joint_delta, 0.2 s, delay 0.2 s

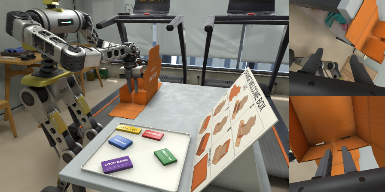R joints 66 10 -81 82 62 -89 -21, 456 8 838, 9 0 -100, 100 1 9, 22. L joints -21 51 18 87 100 -76 1, 333 404 784, 30 -65 -70, 28 -65 71, 60. Torso joints 410. Base. Camera 836 -936 1219, -30 88 -38, 95 32 -1

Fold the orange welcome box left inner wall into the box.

R488498493482499511493502 L605422424340491523410500 T499 B500500500
